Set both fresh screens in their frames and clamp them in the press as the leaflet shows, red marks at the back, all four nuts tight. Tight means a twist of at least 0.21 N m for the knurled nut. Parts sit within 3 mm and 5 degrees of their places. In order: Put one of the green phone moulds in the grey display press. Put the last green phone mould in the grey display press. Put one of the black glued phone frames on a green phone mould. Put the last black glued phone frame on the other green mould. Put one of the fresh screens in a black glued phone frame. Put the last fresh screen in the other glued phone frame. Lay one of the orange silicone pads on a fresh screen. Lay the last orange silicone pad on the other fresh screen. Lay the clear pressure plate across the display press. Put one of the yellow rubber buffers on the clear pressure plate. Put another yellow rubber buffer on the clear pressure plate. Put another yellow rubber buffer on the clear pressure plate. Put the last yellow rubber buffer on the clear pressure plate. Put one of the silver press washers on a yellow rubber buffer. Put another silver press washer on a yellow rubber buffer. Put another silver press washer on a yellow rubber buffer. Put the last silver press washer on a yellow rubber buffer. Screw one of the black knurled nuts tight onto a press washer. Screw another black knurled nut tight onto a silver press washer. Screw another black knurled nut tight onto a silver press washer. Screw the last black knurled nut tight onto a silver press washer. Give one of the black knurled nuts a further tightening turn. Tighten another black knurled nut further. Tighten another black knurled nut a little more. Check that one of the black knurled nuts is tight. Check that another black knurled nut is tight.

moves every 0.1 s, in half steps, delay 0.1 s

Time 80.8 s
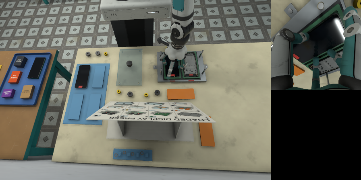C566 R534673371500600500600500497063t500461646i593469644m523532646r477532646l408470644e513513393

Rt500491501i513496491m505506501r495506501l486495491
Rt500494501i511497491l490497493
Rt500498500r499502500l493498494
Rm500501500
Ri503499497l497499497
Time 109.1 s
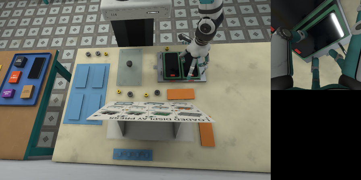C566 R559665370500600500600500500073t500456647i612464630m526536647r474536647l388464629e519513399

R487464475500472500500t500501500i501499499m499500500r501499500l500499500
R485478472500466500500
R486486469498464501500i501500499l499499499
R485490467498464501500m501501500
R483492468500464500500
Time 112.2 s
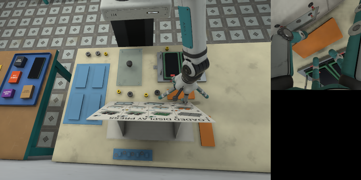C566 R542676329500600500500500600070t500457646i612464630m526535646r475535647l387463629e512527375

R497502504i500500499
R497506504
R497508504
R498508501i504499497
R498508501i504499496
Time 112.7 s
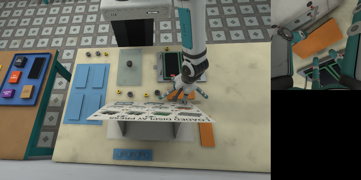C566 R542677330500600500500500600070t500457646i609465633m526535646r475535647l387463629e512528374

R499506503
R499502503i501500499
hold
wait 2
R498500501
hold
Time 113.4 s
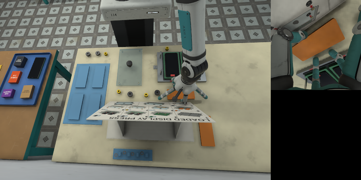C566 R542679329500600500500500600070t500457646i613464629m526535646r475535647l387463629e513529373

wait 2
Rt500503500m498497500r502497500
Rt500507500m496494500r504494500
Rt500510500m494492500r506492500
Rt500507500m494491500r503496500
Rt500499500m497496500r503496500
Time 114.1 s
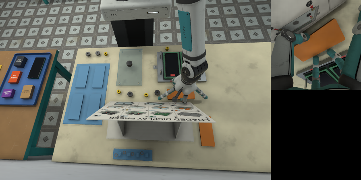C566 R542679329500600500500500600055t500465647i613464629m521529647r479529647l387463629e513529373

Rt500501500m500499500r501498500
Rt500505499i499500501m498497499r502497499l501501501
Rt500509498i494501505m497495498r504495498l504502504
Rt500510497i494502505m495493497r505493497l506502505
Ri494502505l506502505
Rt500507497i494502505l506502505
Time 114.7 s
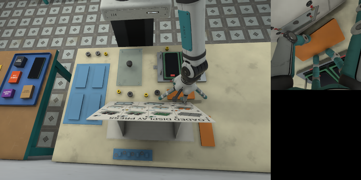C566 R542679329500600500500500600051t500468646i608465633m520528647r481528647l392465633e513529373

Ri494502505l506502505
Ri494502504l506502505
Ri494502504l506502504
Ri494502504
R497492504i493502504
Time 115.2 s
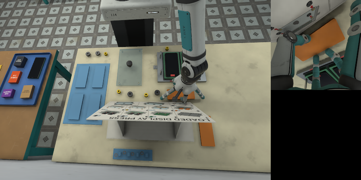C566 R542679329500600500500500600051t500468646i600468640m519528647r481528647l400468640e513529373

R497478504i493502504l504501502
R498460501l505502503
R498446501i495502502l505502503
R501440506500506500500l504502502
R505444518500516500500
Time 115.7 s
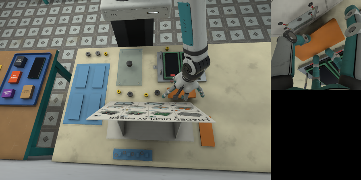C566 R542670329500600500501500600051t500468646i591471644m519528647r481528647l406470643e510522379

R510456527500526500500l503501501
R512470530500534500500l503501501
R511482533500536500500
R513486534500536500500
R513488534500536500500
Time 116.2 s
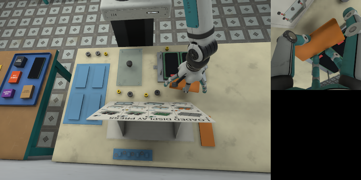C566 R545661337500600500528500596050t500468646i589471645m519528647r481528647l411471645e509515386

R512492535500536500500
R511494533502536499500
R512494532502534499500
R512494532500534500500
R512496535500536500500
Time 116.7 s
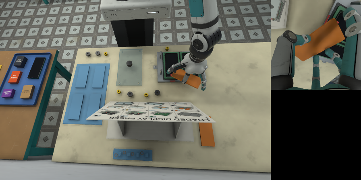C566 R549660345500600500559500581050t500468646i589471645m519528647r481528647l411472645e511513391

R512496535500536500500
R513498534500536500500
R513500534500536500500
R511500533502534499500
R511502533502534499500
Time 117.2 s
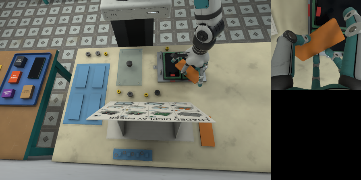C566 R553660355500600500584500554050t500468646i589471645m519528647r481528647l411472645e513512395

R512504535500536500500
R513504534500536500500
R512504532500536500500
R511508533500536500500
R511512533500534500500
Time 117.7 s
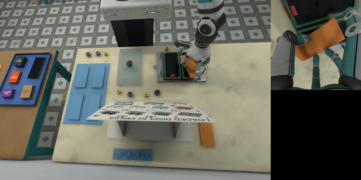C566 R557661363500600500597500525050t500468646i589471645m519528646r481528647l411472645e516512398

R511514528499532498500
R509514525499526498500
R506516520502520499500
R504520516502514499500
R500518509500510500500
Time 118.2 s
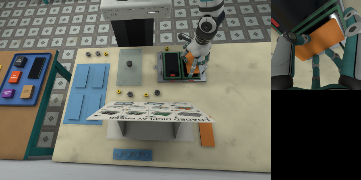C566 R559667370500600500600500499050t500468646i589471645m519528646r481528647l411472645e520514399

hold
hold
hold
R499498503
R499500503
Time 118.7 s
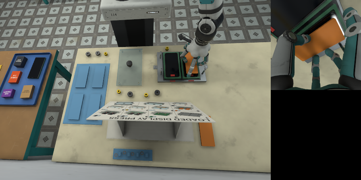C566 R559668370500600500600500497050t500468646i589471645m519528646r481528647l411472645e521515398

R498506501
R498510501
R498510501
R498510501
R498508501
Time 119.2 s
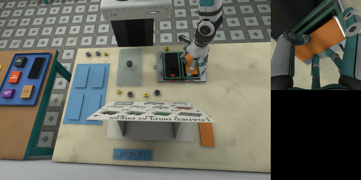C566 R560671370500600500600500497050t500468646i589471645m519528646r481528647l411472645e523517397

hold
hold
R496498502
hold
hold
Rt500506498i502499499m498495498r503495498l498499499
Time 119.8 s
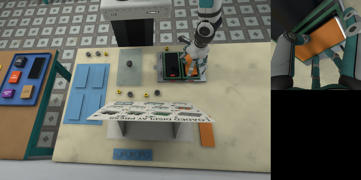C566 R559672370500600500600500497050t500468646i589471645m519528646r481528647l411472645e523517397

Rt500500499i511496494m500499499r500499499l490496494
Rt500494500i515495491m504504500r496503500l484494490
Rt500492500i518494488m505505500r495505500l482494488
Rt500493501i514495489m505505501l484495489
Ri510497492m502503500
hold
